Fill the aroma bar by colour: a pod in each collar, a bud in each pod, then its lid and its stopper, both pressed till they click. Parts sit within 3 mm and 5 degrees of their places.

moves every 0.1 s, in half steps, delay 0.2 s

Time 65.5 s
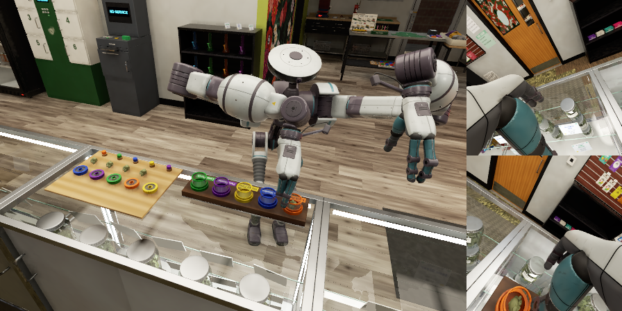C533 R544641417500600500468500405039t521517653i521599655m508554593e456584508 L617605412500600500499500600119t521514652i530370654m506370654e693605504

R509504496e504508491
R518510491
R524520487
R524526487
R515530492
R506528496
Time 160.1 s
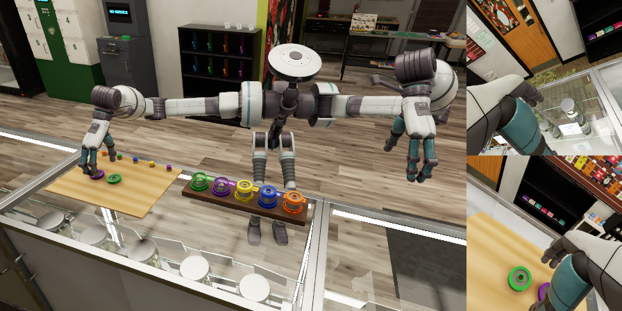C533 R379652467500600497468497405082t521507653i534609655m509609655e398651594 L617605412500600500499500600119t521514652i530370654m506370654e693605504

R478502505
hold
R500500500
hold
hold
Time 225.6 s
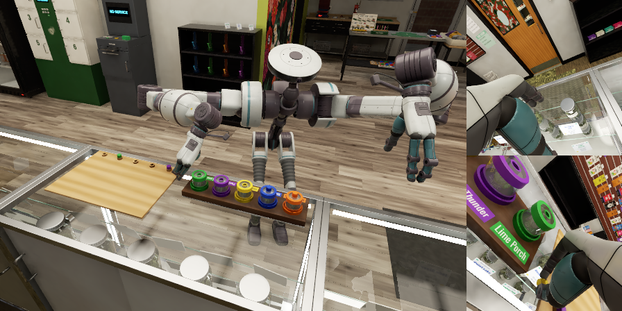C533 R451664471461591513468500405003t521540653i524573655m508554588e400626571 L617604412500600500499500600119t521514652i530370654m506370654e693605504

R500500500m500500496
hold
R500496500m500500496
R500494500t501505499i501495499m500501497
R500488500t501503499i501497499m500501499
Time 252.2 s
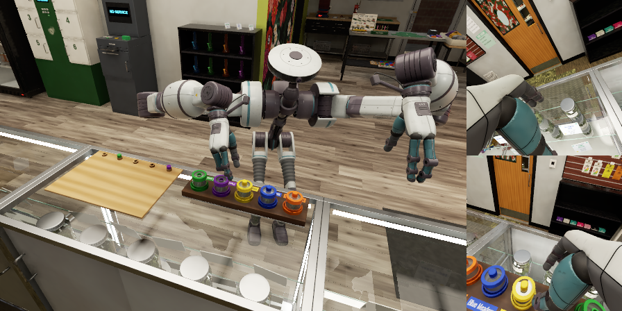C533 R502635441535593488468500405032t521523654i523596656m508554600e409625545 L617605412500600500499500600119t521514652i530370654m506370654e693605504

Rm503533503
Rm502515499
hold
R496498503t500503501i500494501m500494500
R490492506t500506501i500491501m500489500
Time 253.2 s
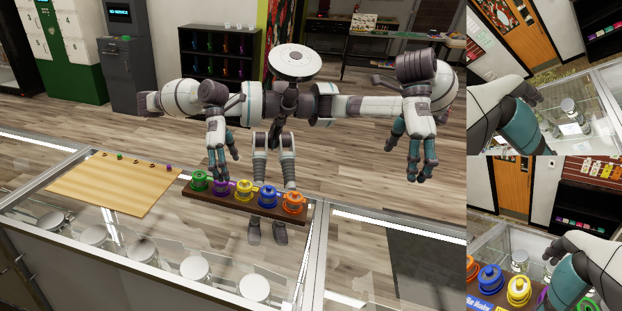C533 R498634444535593488468500405101t521496653i534617655m509617655e407625549 L617605412500600500499500600119t521514652i530370654m506370654e693605504

R420516554505500518500t500510500i500489500m500489500
R417518555505500516500t500511500i500489500m500489500
R415516554505500518500t500510500i500489500m500489500
R415518554505500518500t500509500i500495500m500495500
R415520554506500519500t500509500i500495500m500495500
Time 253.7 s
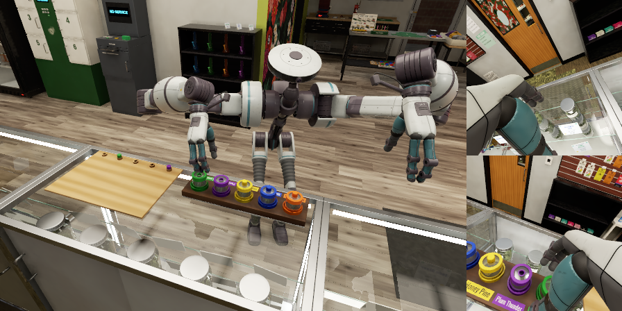C533 R481637454526596490468498405072t521510653i534602655m509602655e401630566 L617605412500600500499500600119t521514652i530370654m506370654e693605504

R417524555506502519500t500499500i500498500m500499500
R418526553505502518500t501502499i500495499m500495499
R420530554505500518500t500501500i500498500m500498500
R419532551505500518500t500505500e498526575 Le498500499
R427532548505500513500t500503500i500499500m500499500
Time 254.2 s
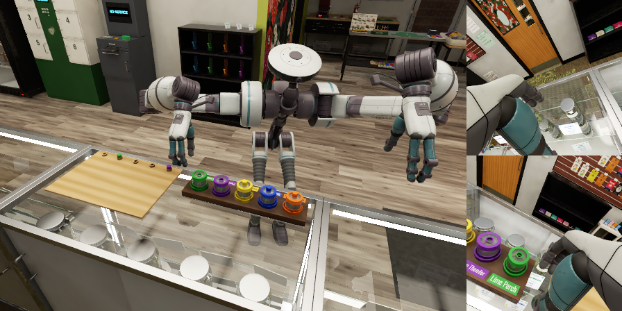C533 R456643469509599493468496405053t521520653i534593655m509593654e398637585 L617605412500600500499500600119t521514652i530370654m506370654e693605504

R435530541504502509500t500501500i500499500m501500500
R448522532502500505500t500501500i500499500m501500500
R462516523501500503500i500501500m500501500
R477510515
R490504506
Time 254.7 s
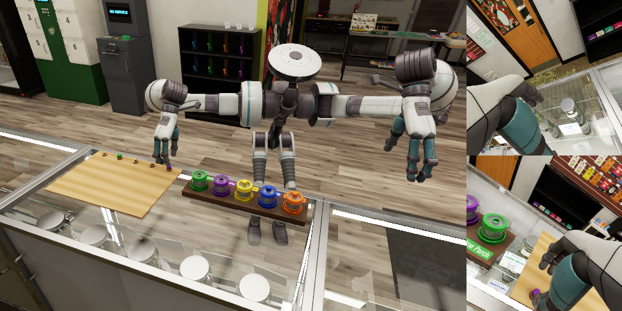C533 R438650480499600496468496405046t521524653i534591654m510591654e398643602 L617604413500600500499500600119t521514652i530370654m506370654e693606504

R497502501
hold
hold
R507508499t500502500i500499500m500498500
R513518497t500505500i500496500m500495500
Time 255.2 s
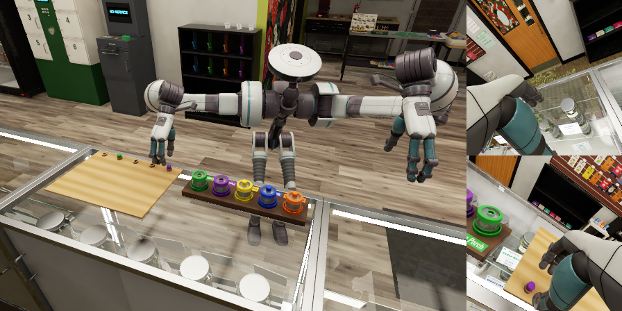C533 R435652482499600496468496405047t521524653i534592654m509592654e398645606 L617605412500600500499500600119t521514652i530370654m506370654e693606504

R513530495t500505500
R511534496t500505500i500496500m500495500
R505532498t500504500i500496500m500495500
R503526499t500504500i500496500m500495500
R500518500t500504500i500496500m500495500
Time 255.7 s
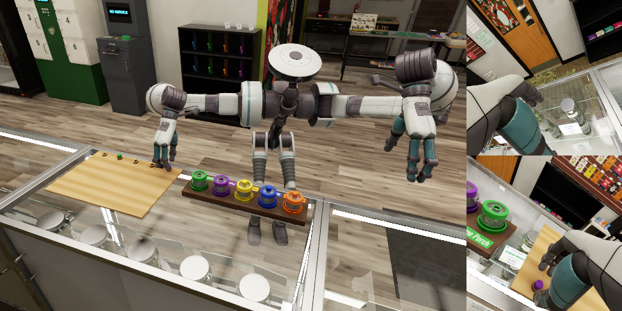C533 R437658482498600496468496405036t522530653i534587654m509586654e398645606 L617605412500600500499500600119t521514652i530370654m506370654e693606504

R500512500t500504500i500496500m500495500
Rt500504500i500496500m500495500
Rt500504500i500496500m500495500
Rt500505500i500496500m500495500
Rt499505500i500496500m500495500
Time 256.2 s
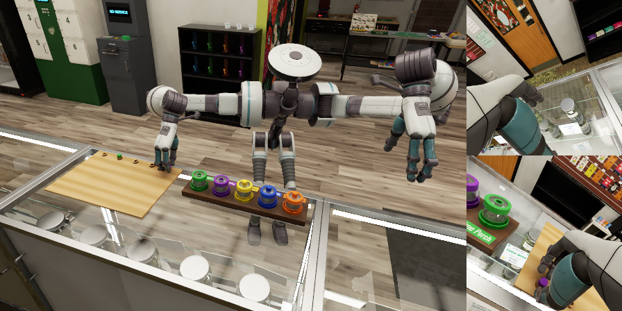C533 R437661482499600496468496405025t522535653i534582654m509579654e398646607 L617604412500600500499500600119t521514652i530370654m506370654e693606504

Rt499505500i500496500m500495500
Rt500505500i500495500m500495500
Rt500500499i500495500m500498500
Rt500500499i500495500m500500499
R500496500i500495500
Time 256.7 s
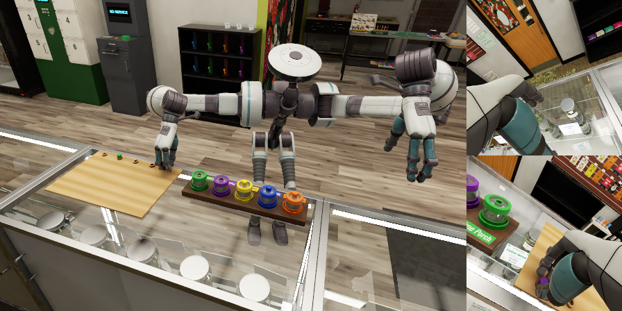C533 R437661482499600496468496405013t521541654i534575655m509572655e398646608 L617604412500600500499500600119t521514652i530370654m506370654e693606504

R501488498i500495500
R507472495t500500501i500495500
R517462488t500502500i500499500
R532456476t501506499i499499499m500498500
R547454463t501506498i499500499
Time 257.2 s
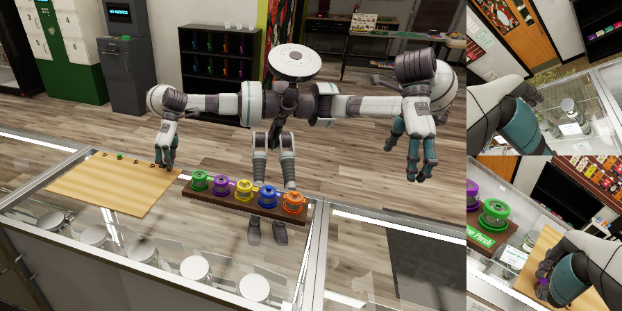C533 R438657481499600496468496405011t521539654i534568655m509572654e398645606 L617604412501600500499500600119t521514652i530370654m506370654e693606504

R564452452t501506499i499497499m500497500
R574452445m500497499
R580454442t501506499i499495499m500496499
R581458440t501507498
R584466439e518462388
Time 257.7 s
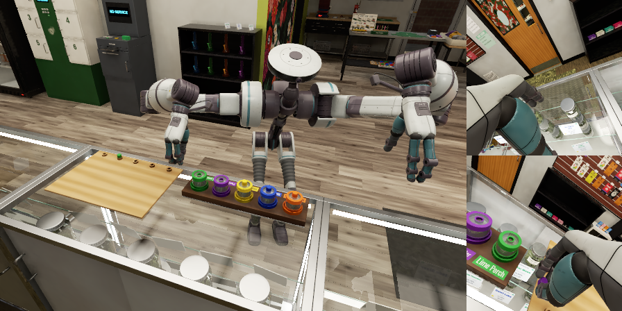C533 R453646471499600496468496405009t521541653i534569655m509571655e398638587 L617605412501600500499500600119t521514652i530370654m506370654e693606504

R585478437
R585492437
R582496438
R573498447
R560500456
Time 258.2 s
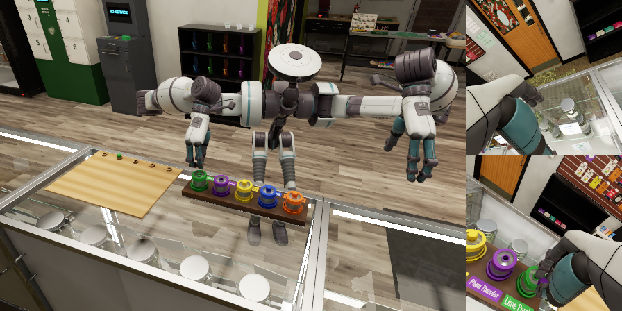C533 R472640457499600496468496405009t522541653i533569655m509571655e403628559 L617604412501600500499500600119t522514652i530370654m506370654e693605504

R542506469
R528510480e512500470
hold
R504504497
hold
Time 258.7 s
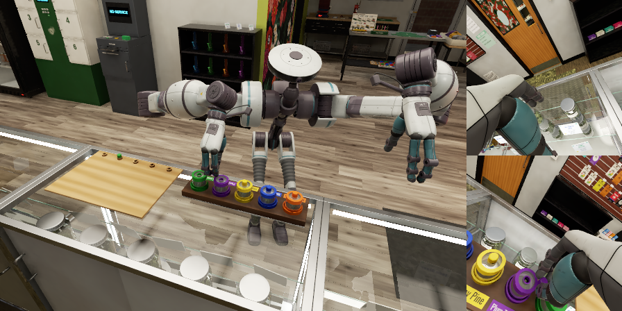C533 R487641447499600497468496405009t522541653i533569655m509571655e409623544 L617605412501600500499500600119t521514652i530370654m506370654e693606504

hold
hold
R513500495
R524500492
R529500490
R524504492
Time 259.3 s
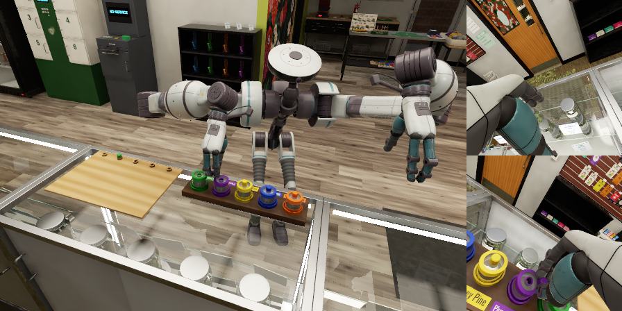C533 R488641446499600496468496405009t522541653i533569655m509571655e410624543 L617604413501600500499500600119t522514652i530370654m506370654e693606504

R516506495
R508510497
R503512499
R500512500
hold
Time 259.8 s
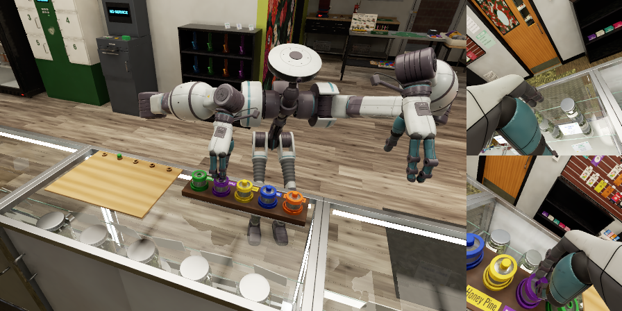C533 R493642445499600496468496405009t522541653i533569655m509571655e412622539 L617604412501600500499500600119t521514652i530370654m506370654e693606504

R500502500
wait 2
R500502500t500503499i500498499m500498499
Rt499500500i500499500m500499500
R500502500t500499500i500501500m500501500
hold
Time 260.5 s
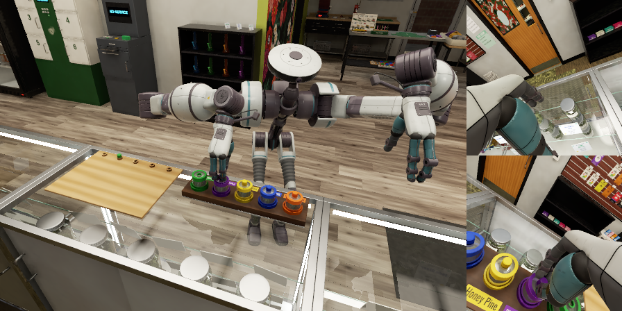C533 R493644445499600496468496405009t521541653i534569655m509571655e412623539 L617604412500600500499500600119t521514652i530370654m506370654e693606504

Rt500499500i500502500m500502500
R500498500i500502500m500502500
R499488502t500495500i500506500m500506500
R496478503t500493500i500511500m500509500e500498500
R481470511t500490500i500513500m500511500e494500513
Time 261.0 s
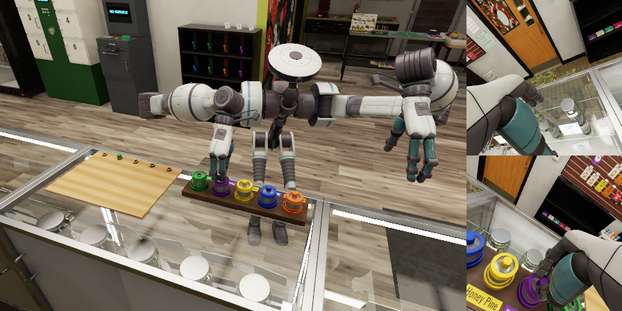C533 R493644445499600496468496405013t521539653i534571655m509573655e412623539 L617605412500600500499500600119t521514652i530370654m506370654e693606504

R462470519t500490500i500513500m500511500e485502530
R436478531t500490500i500511500m500510500e472512556
R420492540t500494500e464520576
R406506549t500498500e461530592
R404510550e462534599
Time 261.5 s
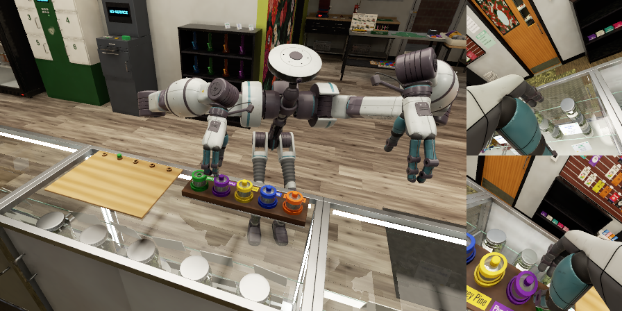C533 R486638448499600496468496405041t521526653i534587655m509588655e409623544 L617604412500600500499500600119t521514652i530370654m506370654e693606504

R401514551e468536600
R401514551e472536600
R401514551
R401514551
R401514551
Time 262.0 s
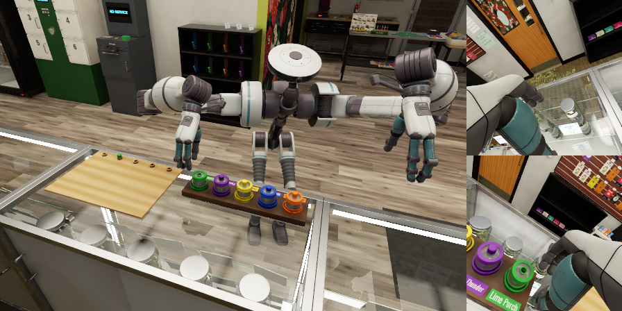C533 R464640459499600496468496405046t521524653i534591655m509591655e400631569 L617605412500600500499500600119t521514652i530370654m506370654e693606504

R401514551
R404514550
R404514550
R402514549
R401514551e506528579
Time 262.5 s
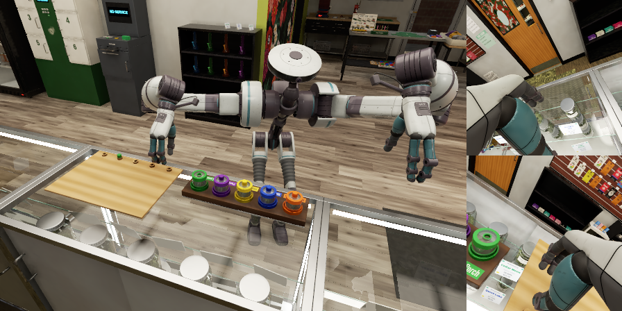C533 R436643473499600496468496405046t521524653i534591655m509591655e397640593 L617605412500600500499500600119t521514652i530370654m506370654e693606504

R401514551e509522576
R401514551
R401514551
R402514549
R402514549
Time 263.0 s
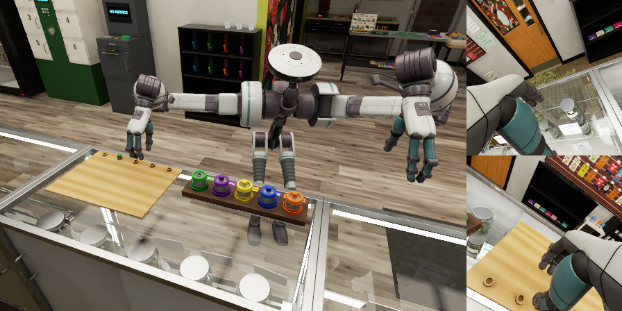C533 R413647484499600496468496405046t521524653i534591655m509591655e399647613 L617605412500600500499500600119t521514652i530370654m506370654e693606504

R404512549e513514546
R416512543
R430510537
R449508526
R464506518
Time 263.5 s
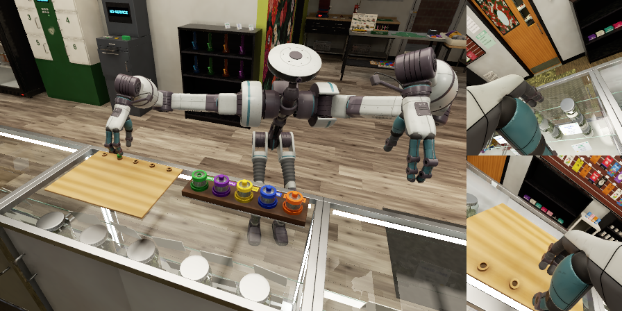C533 R386650498499600496468496405046t521524653i534591655m509591655e402652625 L617604412500600500499500600119t521514652i530370654m506370654e693605504

R480502508
hold
R500500500
hold
hold
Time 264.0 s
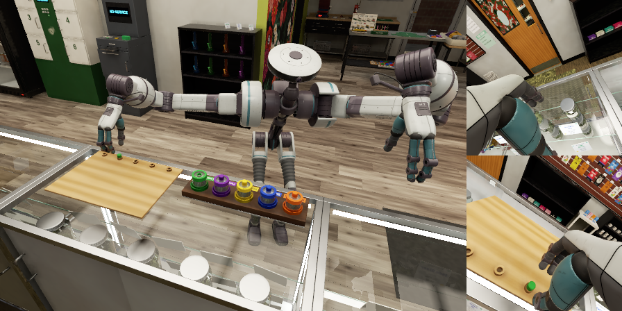C533 R378651502499600496468495405046t521524653i534591655m509591655e403654627 L617605412500600500499500600119t521514652i530370654m506370654e693605504

R505510498t500505500i500495500m500496500
R512520495t500507500i500493500m500494500
R512530495
R509532496t500505500i500493500m500494500
R504532500t500505500i500493500m500494500
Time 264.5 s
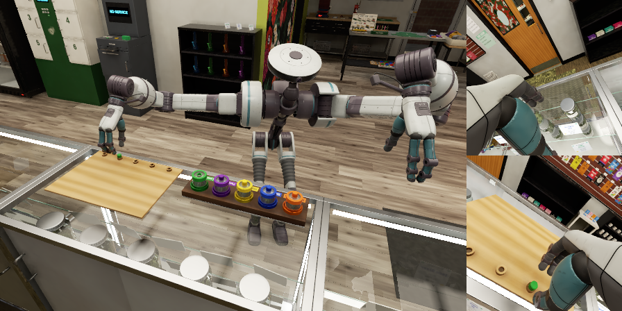C533 R379653501498600496468496406042t521526653i534589655m509589655e403654628 L617604412500600500499500600119t521514652i530370654m506370654e693605504

R502526501i500493500m500494500e505500513
R500518500t500505500i500493500m500494500e503498508
R500512500t500505500i500493500m500494500e502500505
Rt500505500i500493500m500494500e501500503
Rt500505499i500493499m500494499
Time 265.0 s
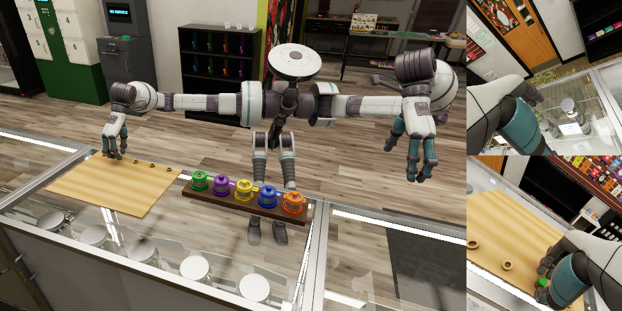C533 R380660501498600496468496406024t521534654i534578655m509580655e404655631 L617605412500600500499500600119t522514652i530370654m506370654e693605504

Rt500505499i500493499m500494499
R500500500t500505500i500494500m500494500
Rt500501500i499499500m500499500
Rt501505499i499498499m499499499
Rt501509497i499497498m499497498
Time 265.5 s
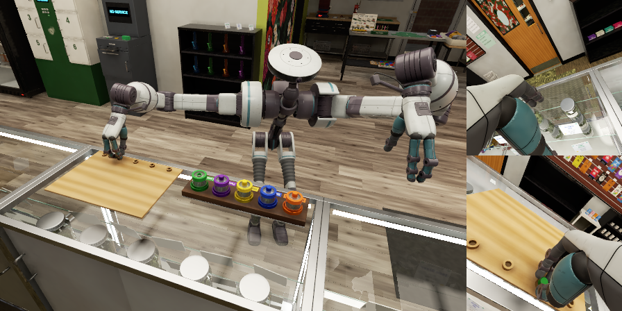C533 R380661501498600496468496405010t521540653i534569655m510572655e404655631 L617604412500600500499500600119t521514652i530370654m506370654e693606504

R500500500t501510497i499496498m499497498
R500494500t501511497i499493498m500495498
R501486498t501509498m500494498
R510474494
R522466487
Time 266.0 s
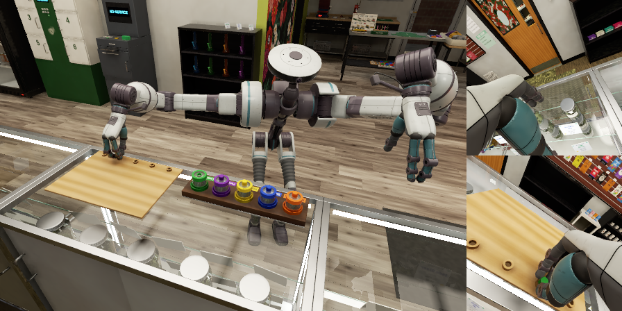C533 R380661501498600496468496406008t521542653i534568655m509571654e404655631 L617604412501600500499500600119t521514652i530370654m506370654e693606504

R543466477
R560472465
R578478456
R588480448e486476453
R595480444e485470450
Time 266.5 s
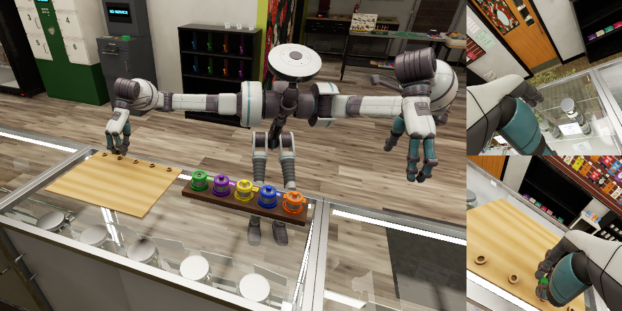C533 R388654497498600496468495406007t521541653i534567655m509570655e402653625 L617604412501600500499500600119t521514652i530370654m506370654e693606504

R596480445
R596482447
R594480446
R594482446t502511497i498495498m500496498
R596482445
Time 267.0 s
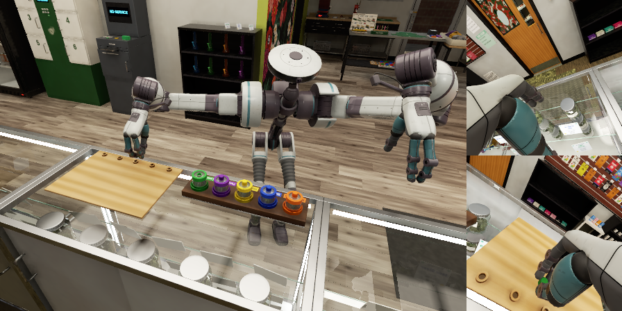C533 R412649483498600496468496406007t521541653i534567655m509570655e399647611 L617605412501600500499500600119t521514652i530370654m506370654e692606504

R596482445
R596482445500498500500
R594480446
R594480446
R593482448
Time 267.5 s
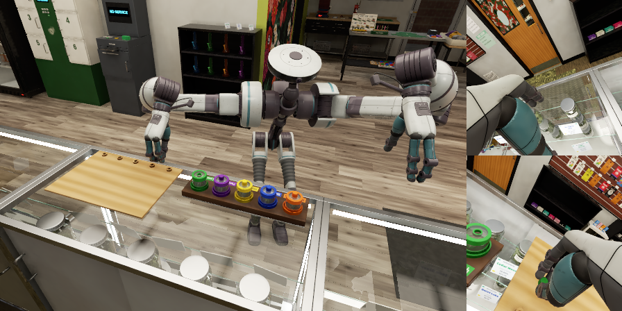C533 R436644470498600496468496405008t521541653i534567655m509571655e397640591 L617604412501600500499500600119t521514652i530370654m506370654e692606504

R589486451
R579488454
R565494463e514484431
R546502474e512490453
R531510482e507494472
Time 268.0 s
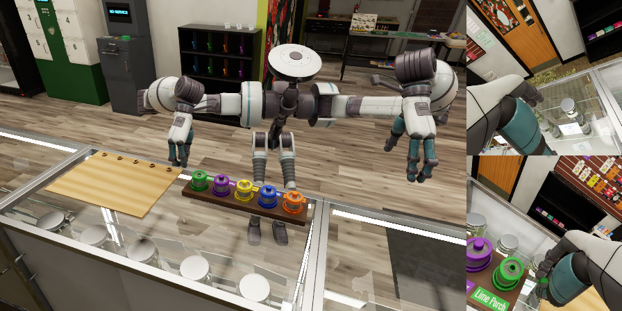C533 R459640457498600496468496405008t521541653i534567655m509571655e400630568 L617605412501600500499500600119t521514652i530370654m506370654e692606504

R516506490498500499500e504496487
hold
hold
hold
hold
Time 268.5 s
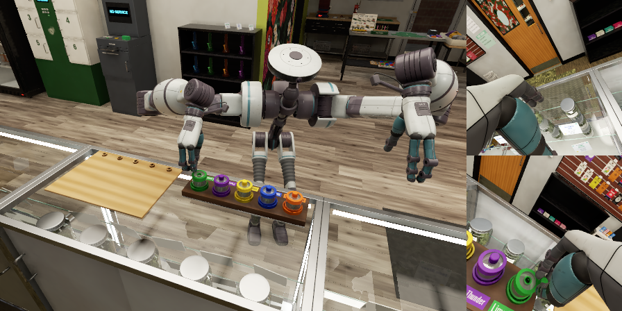C533 R466641453499600496468496405008t521541653i534567655m509571655e402629561 L617605412501600500499500600119t521514652i530370654m506370654e693606504

R513500495
R524500492
R529502490
R525504490
R516508495
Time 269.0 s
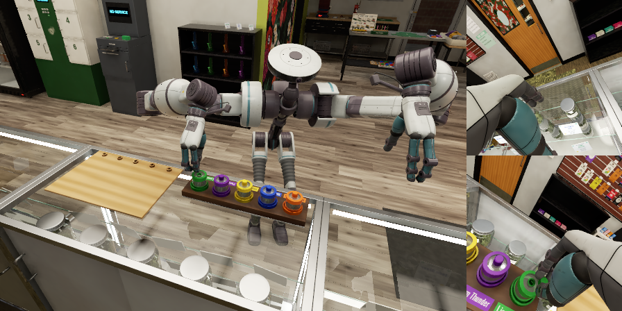C533 R469641452499600496468496405008t521541653i534567655m509571655e403628559 L617604412501600500499500600119t521514652i530370654m506370654e693606504

R508510497
R503512499
R502510501
R500506500
R500502500 L500500500
